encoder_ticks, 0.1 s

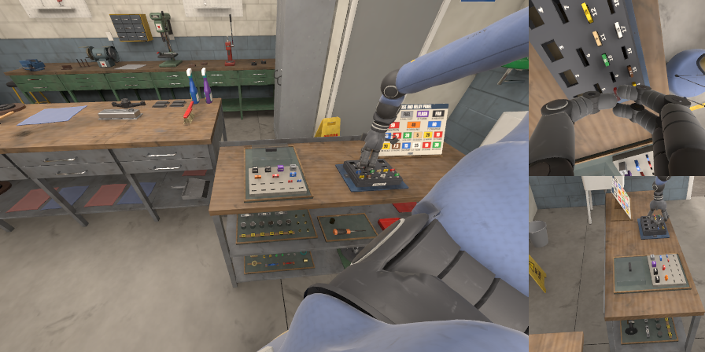R joints 11 123 -45 108 -50 26 -25, 396 -826 86, 0 7 -100, -57 82 5, 0, tips 0 -11 159, 15 9 160, -15 5 158. Torso joints 647. Base. Head -37 40. Camera 119 -61 612, 61 -46 -65, -61 -80 0
2168,3453,1539,3273,1484,2341,1764,0,0,-11,159,15,9,160,-15,5,158,647,0,0,2048,1624,2505

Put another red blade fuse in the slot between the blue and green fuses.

2166,3447,1521,3259,1491,2339,1750,0,0,-8,157,15,5,158,-15,5,158,647,0,0,2048,1626,2505
